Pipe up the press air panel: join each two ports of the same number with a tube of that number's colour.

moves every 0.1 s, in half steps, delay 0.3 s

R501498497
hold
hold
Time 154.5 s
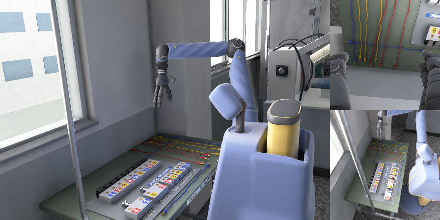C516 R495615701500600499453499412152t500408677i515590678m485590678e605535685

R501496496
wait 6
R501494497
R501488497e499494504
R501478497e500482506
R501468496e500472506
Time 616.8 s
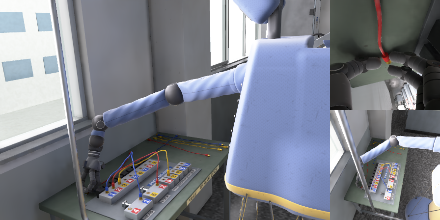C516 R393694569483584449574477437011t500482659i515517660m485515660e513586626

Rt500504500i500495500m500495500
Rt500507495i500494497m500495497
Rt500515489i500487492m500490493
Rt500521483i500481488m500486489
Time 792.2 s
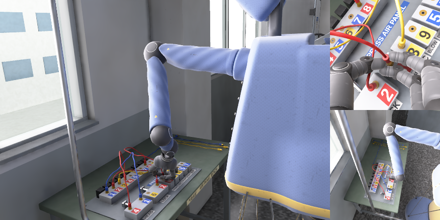C516 R488682579480582554598522503000t500490659i515515662m485500657e491531602

R501504497
R503504497
hold
hold
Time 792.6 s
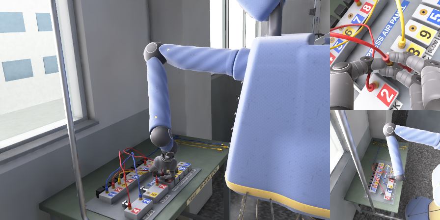C516 R488682579480582554598522503000t500491659i515515661m485499657e491531602

hold
R505504494
R507504489
R508504487
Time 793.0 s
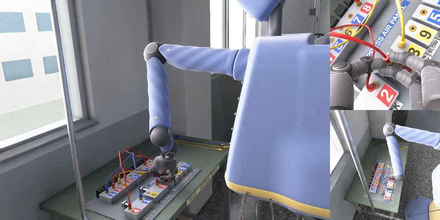C516 R488682579480581554598522503000t500491659i515515661m485498657e491531602

R508504487
R507504489500500500500
hold
hold
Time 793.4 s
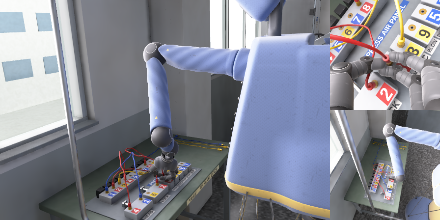C516 R489682578480581555598522503000t500490659i515515661m485498657e491531601

hold
hold
hold
hold
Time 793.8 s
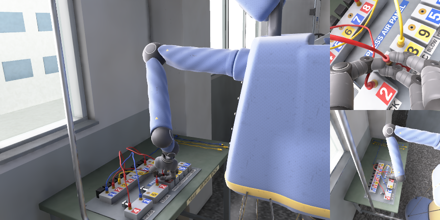C516 R489682578480581555597522503000t500490659i515515661m485498657e490532600

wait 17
R504502492t500521484i500477487m500491492
R503500495t500512491i500485492m500500497
R503498495497502499500t500498497i500496496m500513501
R503496495495502497500t500491500i500502499m500519503
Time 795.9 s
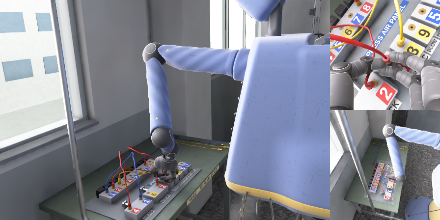C516 R489682578480581555597522503000t500490659i515516661m485498657e490531600

R501492496486500496500t500490500i500502499e539478559
R501488497477500493500t500492501i500503500e567466594
R502486499470502491500t500495501i500501500
R500484500467502489500
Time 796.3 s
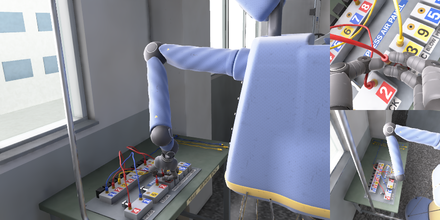C516 R489682578482584551598520501010t500483658i515516660m485514659e494529606

R499482498465500490500t500499500
R497482499466500492500
R497482497469500493500t500501500e609512600
R499484498473500494500t500502500e601534588
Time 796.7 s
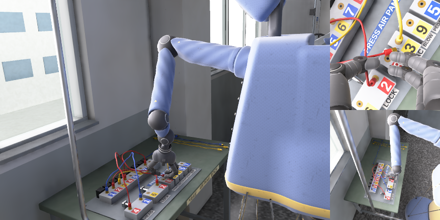C516 R489679578490595531599512496016t500478659i515518660m485517660e513523629

R502492499484500495500e566530557
R500496500
Rt500501500
hold
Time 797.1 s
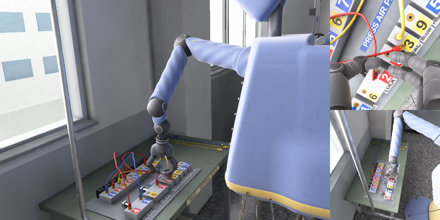C516 R489677578495599513600506495015t500480659i515518660m485517660e531526645

hold
R504486499491498497500e544518534
R502474499481494491500e573532553
R503480501481482491500e564524543
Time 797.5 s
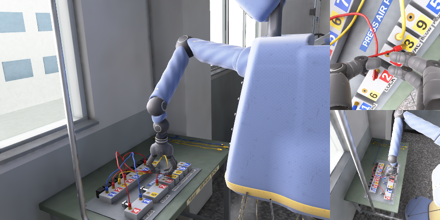C516 R489677578495599513600506494014t500481659i515518660m485517660e532527645

R502490499485470492500
R499496498489464493500
R499498498490462495500
R500498500492462494500
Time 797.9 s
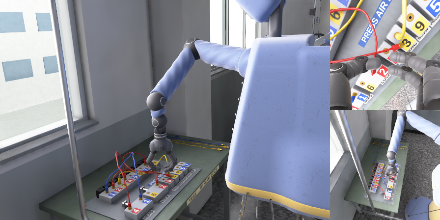C516 R490673578501600500600499508014t500481659i515518660m485517660e543530653

R503498501491462492500
R503500501493464492500e492494496
R503500501493464492500
R500498500493462490500
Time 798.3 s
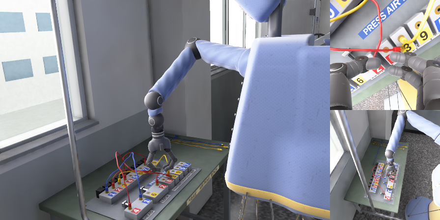C516 R490673578507600494593495537014t500481659i515518660m485517660e544530653

R502498499495462489500
R500498500497464490500e477516488
R502500499497462490500e478524490
R503500501496462489500
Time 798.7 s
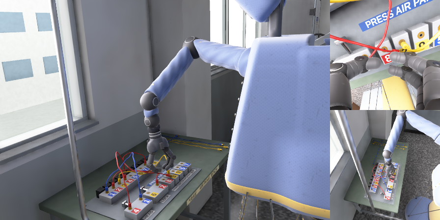C516 R490674579517598492578491562014t500481659i515518660m485517660e539528650

R501498502498462488500
R501498502501464489500
R503498501501464489500
R500500500501462489500
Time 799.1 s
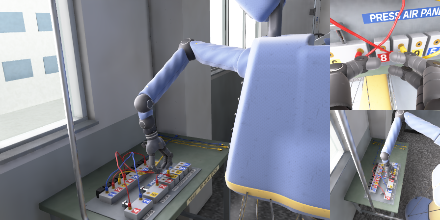C516 R491674580527596496556488582014t500481659i515518660m485517660e532530646

R499500503503462489500
R501498502503464489500
R500498500503464489500
R500498500505462488500
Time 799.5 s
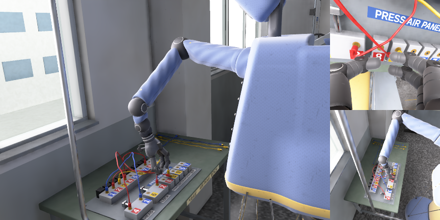C516 R491674581535594506528484595014t500481659i515518660m485517660e522528638

R501498502505464490500e449486445
R500498500506468492500e454476445
R500498500505474494500e462482453
R499498498503486497500
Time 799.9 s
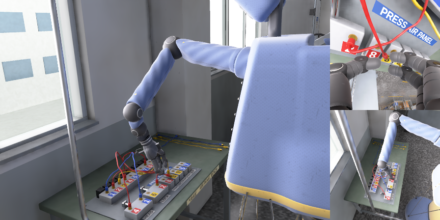C516 R491674582539590519499480598014t500481659i515518660m485517660e512525628

hold
hold
R500510494
R500522487
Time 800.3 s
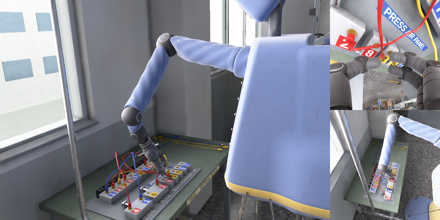C516 R491674582539588526487478597014t500481659i515518660m485517660e507522621

R499524490
R499518496
R501510497
hold
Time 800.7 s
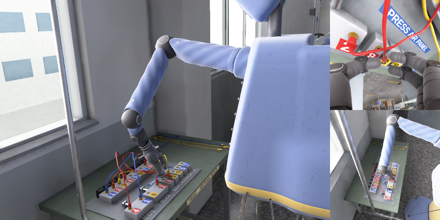C516 R490678581539588526487478597014t500481659i515518660m485517660e505525620

hold
hold
hold
Rt500504500i500496500m500496500
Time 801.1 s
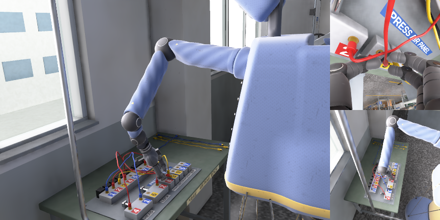C516 R490680581539588526487478597014t500481659i515518660m485517660e505527620

Rt500505500i500495500m500495500
Ri500495500m500495500
Rt500504500i500495500m500495500
Rt500503500i500495500m500495500
Rt500504500i500495500m500495500
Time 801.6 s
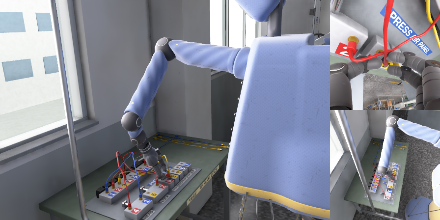C516 R490680581539588526487478597007t500485659i515514660m485514660e505527620

Rt500504500i500495500m500495500
Rt500504500i500495500m500495500
Rt500504500i500494500m500495500
Rt500505500i500495499
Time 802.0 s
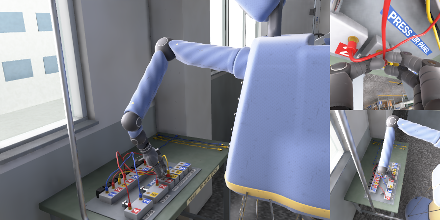C516 R490680581539588526487478597000t500489659i515509661m485508660e505527620

Rt500505499
Rt500503497i500495497m500497498
Rt500505496i500493496m500495497
Rt500507494i500491494m500493496
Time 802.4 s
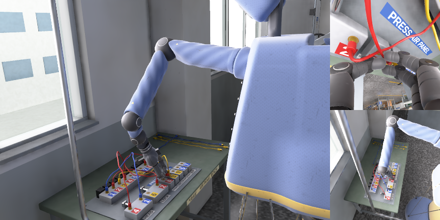C516 R490680581539588525487478597000t500491660i515507662m485504661e505527620

Ri500492495
hold
hold
hold
